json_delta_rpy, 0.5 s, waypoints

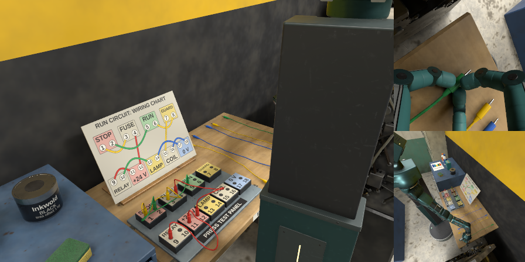R 503 157 7, -10 -49 -87, -94 -24 25, 10, tips 0 -15 136, 9 5 134, -13 7 136. Base. Camera -760 -72 757, 74 47 -48, 51 -86 -4

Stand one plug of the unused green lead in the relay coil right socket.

{"arm": {"position": {"x": -0.1, "y": -0.5, "z": 32.9}, "rotation": {"roll": 0.4, "pitch": 0.2, "yaw": -0.4}, "grip": 0.05, "thumb": {"thumb_x": 0.0, "thumb_y": 1.9, "thumb_z": -1.2}, "index": {"index_x": 1.1, "index_y": 0.2, "index_z": 0.0}, "middle": {"middle_x": 2.1, "middle_y": -2.0, "middle_z": -1.0}}, "base": {"forward": 0.1, "left": 0.0, "turn_left": -0.1}}
